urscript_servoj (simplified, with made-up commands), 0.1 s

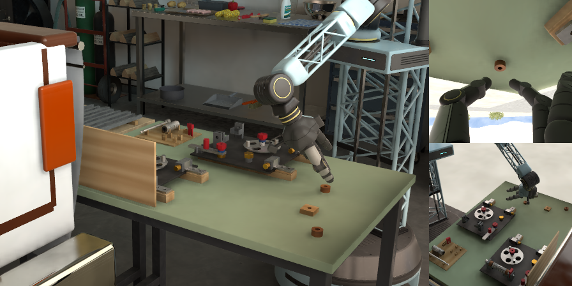R joints -44 76 -41 59 69 88 128, 719 467 61, -46 34 -82, -65 -76 5, 36, tips 0 -31 176, 30 122 159, 0 28 178, -30 123 159. Torso joints 572. Base. Camera 1964 1552 674, -59 -75 -32, -79 61 2
servoj([-0.7661, 1.3349, -0.7239, 1.0313, 1.2115, 1.5365, 2.2280])
rq_move(195)
set_thumb([0.000, -0.031, 0.176])
set_index([0.030, 0.122, 0.159])
set_middle([0.000, 0.028, 0.178])
set_ring([-0.030, 0.123, 0.159])
set_torso([0.572])
set_base([0.000, 0.000, 0.0000])

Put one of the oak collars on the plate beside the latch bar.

servoj([-0.7610, 1.3408, -0.7188, 1.0271, 1.2218, 1.5276, 2.2468])
rq_move(194)
set_index([0.030, 0.125, 0.156])
set_middle([0.000, 0.029, 0.178])
set_ring([-0.030, 0.125, 0.157])
